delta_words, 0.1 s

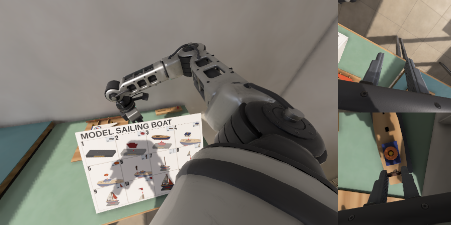R -134 392 401, 29 94 18, 54 0 -84, 23. L -403 180 -124, 0 100 0, -85 0 -53, 38. Base. Head -54 39. Camera 1352, 0 63 78, 100 0 0

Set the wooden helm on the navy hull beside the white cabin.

R left 5 down 7 near 3 tipaway 1 cw 1 close 23 L right 0
